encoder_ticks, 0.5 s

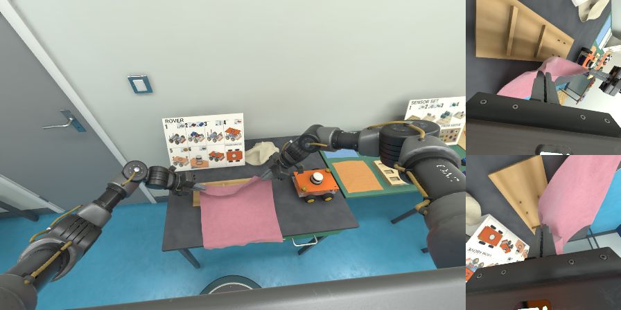R joints 73 34 -109 77 -38 14 47, 555 -188 943, 1 50 -86, -100 3 0, 2. L joints 34 23 -41 73 -63 -11 111, 535 93 922, 12 -70 -70, 12 -69 71, 2. Torso joints 937. Base. Head -5 50. Camera 127 -7 1628, 64 -6 -77, -9 -100 0
2881,2432,807,2925,1618,2205,2579,2,2437,2314,1585,2874,1330,1921,3314,2,937,0,0,2048,1992,2617

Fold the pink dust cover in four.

2877,2398,803,2848,1616,2245,2558,0,2470,2291,1572,2791,1335,1944,3275,0,937,0,0,2048,1991,2617
